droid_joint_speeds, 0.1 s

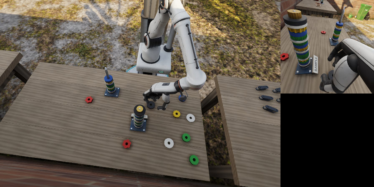R joints -26 16 105 -71 98 133, 579 44 114, 38 -18 -91, -41 -91 2, 33, tips 22 29 161, 22 104 162, 9 62 105, -14 58 93, -30 56 84. Torso joints 357. Base. Camera 922 -24 853, -49 -2 -87, -11 99 4

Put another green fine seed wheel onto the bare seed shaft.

[-0.21, 0.42, -0.47, 0.07, -0.06, -0.05, 0.76, 0.000, 0.000, 0.000, 0.000, 0.000, 0.000, 0.000, 0.000, 0.000, 0.000, 0.000, 0.000, 0.000, 0.000, 0.000, 0.000, 0.000, 0.000, 0.00]
